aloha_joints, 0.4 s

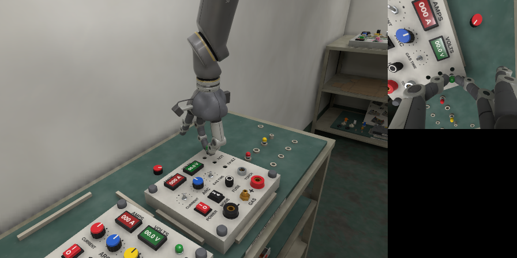R joints -21 49 -24 108 29 33 -15, 589 8 96, 4 -2 -100, 93 -36 5, 10, tips 0 -19 175, 30 106 172, 0 15 178, -30 107 171. Torso joints 942. Base. Camera 179 510 501, 60 -65 -48, -75 -66 -5
[-0.374, 0.860, -0.426, 1.877, 0.503, 0.575, -0.269, 0.07, 0.000, -0.019, 0.175, 0.030, 0.106, 0.172, 0.000, 0.015, 0.178, -0.030, 0.107, 0.171, 0.942, 0.000, 0.000, 0.000]

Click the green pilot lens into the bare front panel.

[-0.374, 0.875, -0.403, 1.858, 0.504, 0.562, -0.278, 0.00, 0.000, -0.011, 0.173, 0.030, 0.109, 0.170, 0.000, 0.004, 0.173, -0.030, 0.099, 0.175, 0.942, 0.000, 0.000, 0.000]
